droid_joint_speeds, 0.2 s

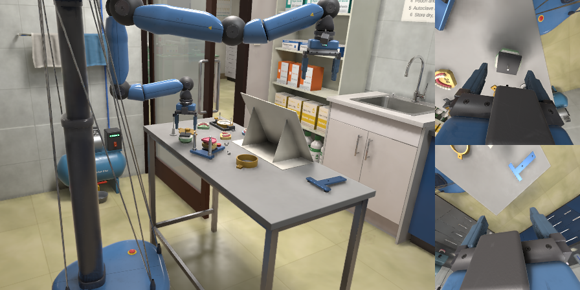R joints 20 75 37 0 -112 -90, 707 -447 452, 0 0 -100, 94 -35 0, 94. L joints -1 -8 108 0 -100 -112, 388 208 83, 0 0 -100, -92 39 0, 84. Torso joints 845. Base. Camera -28 -1563 648, 30 89 -34, 95 -30 4

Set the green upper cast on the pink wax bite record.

[0.00, 0.00, 0.00, 0.00, 0.00, 0.00, 0.00, 0.00, -0.02, -0.26, 0.00, 0.28, 0.00, 0.11, 0.000, 0.000, 0.000, 0.00]
